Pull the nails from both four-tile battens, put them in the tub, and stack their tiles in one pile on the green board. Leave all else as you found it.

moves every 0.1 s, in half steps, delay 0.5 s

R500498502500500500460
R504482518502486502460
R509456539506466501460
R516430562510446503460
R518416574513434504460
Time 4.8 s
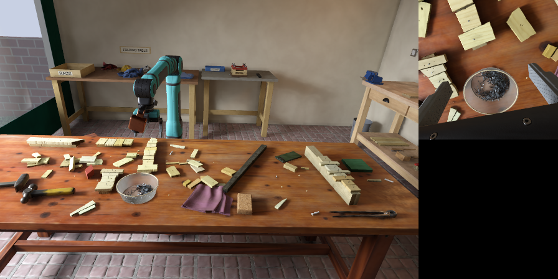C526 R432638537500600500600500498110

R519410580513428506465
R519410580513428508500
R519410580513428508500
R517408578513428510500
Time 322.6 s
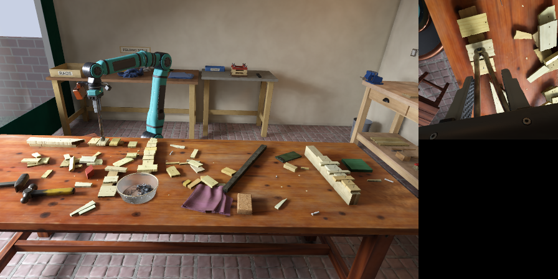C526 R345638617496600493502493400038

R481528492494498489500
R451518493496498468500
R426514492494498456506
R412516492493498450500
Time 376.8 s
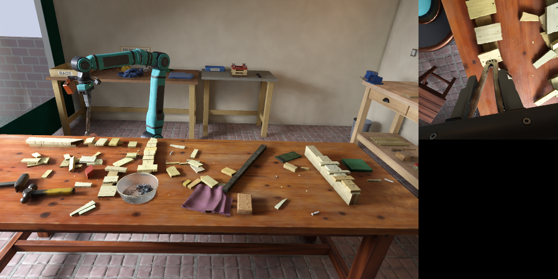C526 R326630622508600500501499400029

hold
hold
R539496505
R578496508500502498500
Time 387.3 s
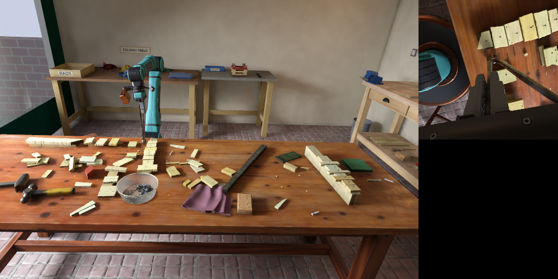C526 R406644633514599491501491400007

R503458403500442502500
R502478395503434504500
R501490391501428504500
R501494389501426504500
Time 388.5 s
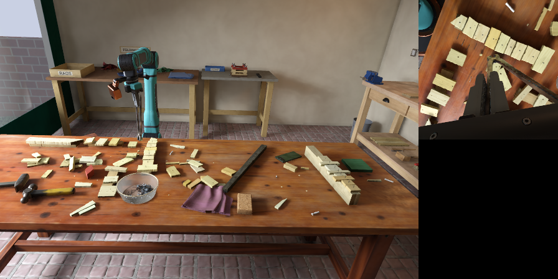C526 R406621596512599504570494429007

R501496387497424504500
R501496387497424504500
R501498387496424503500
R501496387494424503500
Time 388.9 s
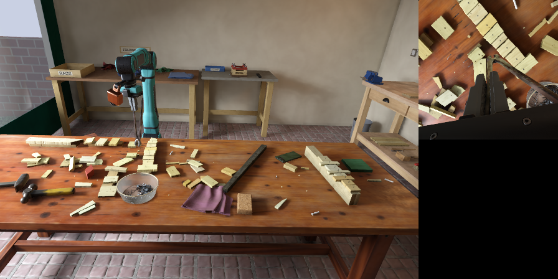C526 R406621578507599508593496463007

R501496387494426503500
R501496385494426503500
R501496385494426501500
R501498385496424501500
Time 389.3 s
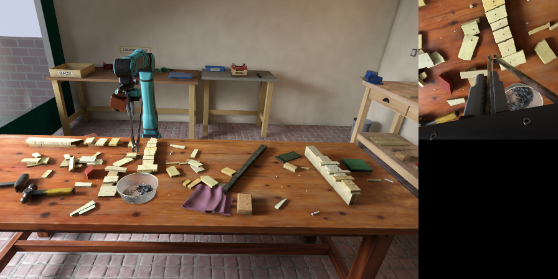C526 R407621558500600507600499508007

R501496385496424501500
R501496385494424501500
R503496385494424501500
R503496385494424499500
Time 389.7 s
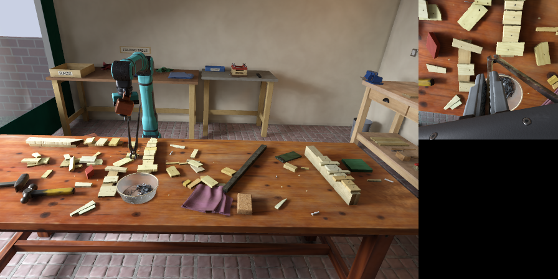C526 R407620542497600505591501542007

R503496385494424499500
R503496385494426499500
R503496389494426499500
R504496393496430499500
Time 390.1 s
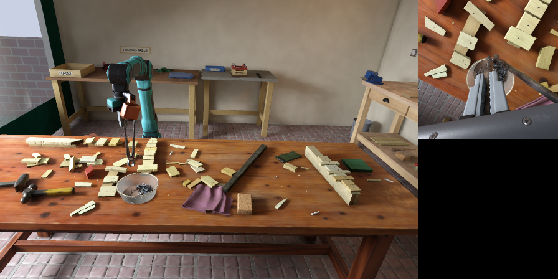C526 R407621524495600501566503575007

R503496405496438499500
R503496421498448498500
R502496443498460498500
R501496464498472498500
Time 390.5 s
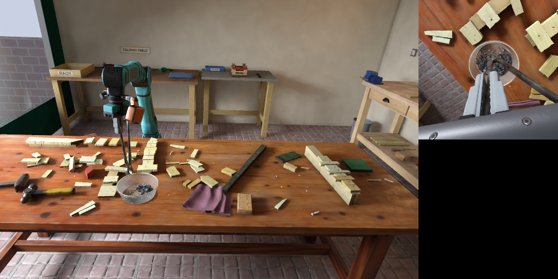C526 R408620504497600495526505596007

R499496480
hold
hold
hold
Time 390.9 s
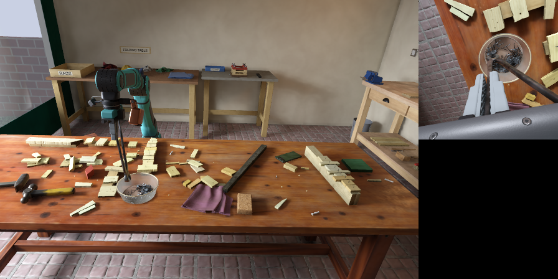C526 R408620491499600493499507600007

hold
hold
hold
hold
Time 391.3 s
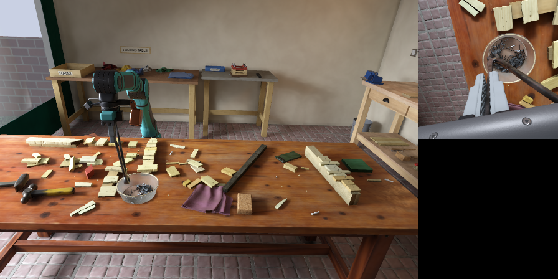C526 R408621487500600492489507599007

hold
B500501500
B500505500
B500510500
B499516500
B499521500
B499526500
B499531500
B499536499
B499541499
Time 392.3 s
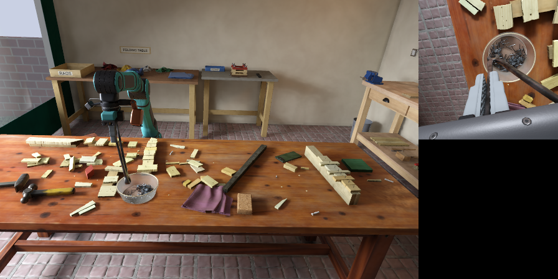C526 R410621487500600492489508599007

B499545499
B498550500
B498554500
B498558499
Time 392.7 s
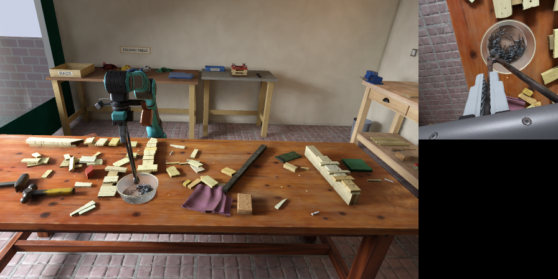C526 R420621487500600492489507599007

R500494502 B498561499
B498564499
B497567499
B497570499
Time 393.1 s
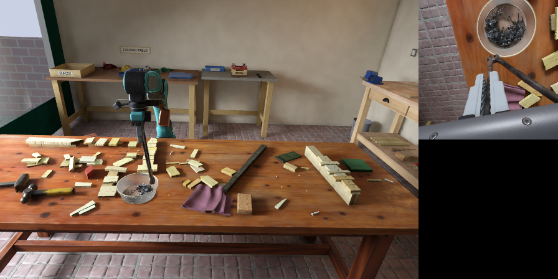C526 R438621488500600492490507599007

B498573499
B498575499
B498576499
B497577499
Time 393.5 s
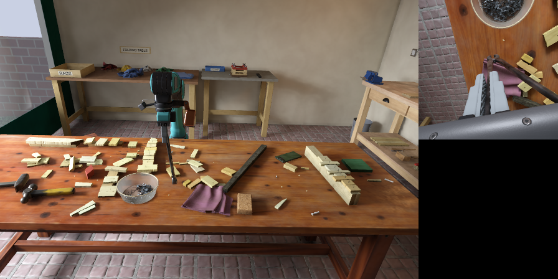C526 R462620489500600492490507599007

B497578499
B497578499
B498578499
B498578499
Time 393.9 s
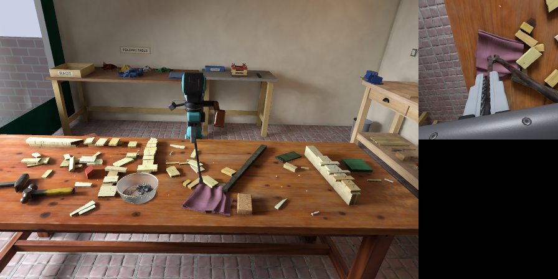C526 R491620490500600492490508599007

B497578499
B497577499
B497575499
B498573499
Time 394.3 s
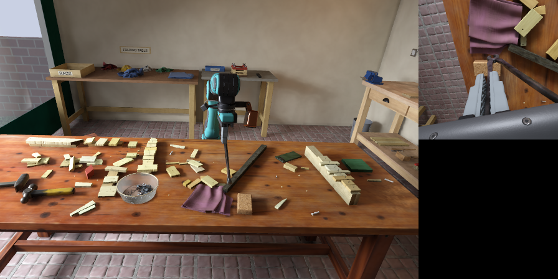C526 R523620491500600492490508599007

B498571499
B498569499
B498566500
B498562500
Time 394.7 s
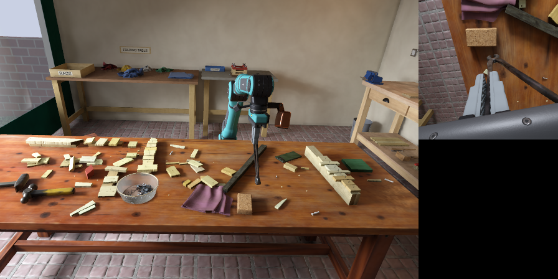C526 R558620493500600492491508599007

B498559499
B498555499
B498552499
B498547500
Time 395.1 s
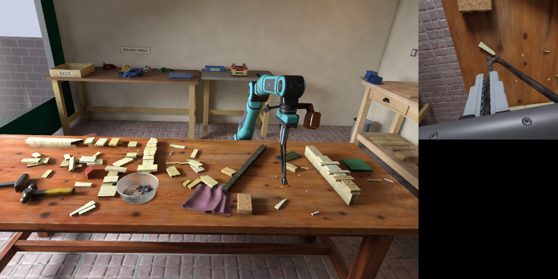C526 R587620493500600492491507599007

B498543499
B499538500
B499533499
B499528500
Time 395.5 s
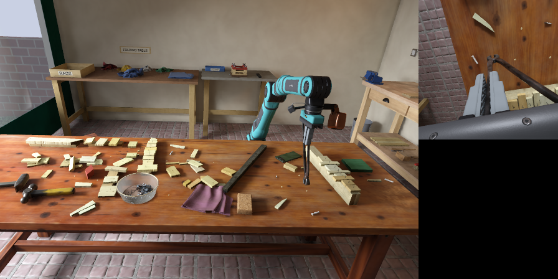C526 R608620494500600492491507599007

B499523500
B499518500
B500512499
B500507500
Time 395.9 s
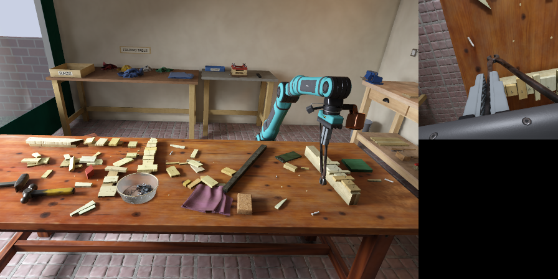C526 R626620494500600492491508599007

hold
hold
hold
hold
